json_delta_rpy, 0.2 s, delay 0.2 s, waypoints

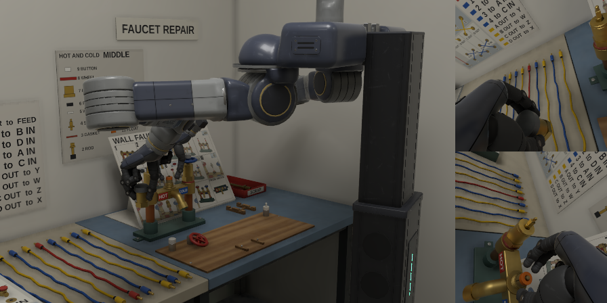R 543 -82 989, 0 0 -100, 74 67 0, 30, tips 15 24 124, 23 69 125, 6 69 125, -10 40 66, -21 39 59. L 444 161 1006, 0 0 -100, -99 -13 0, 22, tips 15 -28 125, 24 -65 126, 7 -65 125, -10 -43 56, -22 -42 51. Base. Camera -394 1158 1380, 50 -84 -20, -86 -51 0

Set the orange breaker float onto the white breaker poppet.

{"right": {"position": {"x": -0.7, "y": 0.4, "z": -1.0}, "thumb": {"thumb_x": 0.1, "thumb_y": -0.1, "thumb_z": 0.0}, "index": {"index_x": 0.0, "index_y": -0.9, "index_z": 0.0}, "middle": {"middle_x": 0.0, "middle_y": -0.9, "middle_z": -0.1}, "ring": {"ring_x": -0.1, "ring_y": 0.0, "ring_z": -0.6}, "little": {"little_x": -0.5, "little_y": 0.0, "little_z": -0.7}}, "left": {"position": {"x": 0.2, "y": 0.4, "z": 0.8}, "rotation": {"roll": 0.1, "pitch": -0.1, "yaw": 0.2}, "grip": 0.08, "thumb": {"thumb_x": 1.4, "thumb_y": -13.6, "thumb_z": -3.3}, "index": {"index_x": -1.3, "index_y": 7.8, "index_z": -2.1}, "middle": {"middle_x": -0.3, "middle_y": 5.8, "middle_z": -1.5}, "ring": {"ring_x": -0.1, "ring_y": -0.2, "ring_z": -0.1}, "little": {"little_x": 0.7, "little_y": 0.8, "little_z": 0.7}}, "base": {"forward": 0.1, "left": 0.0, "turn_left": 0.0}}
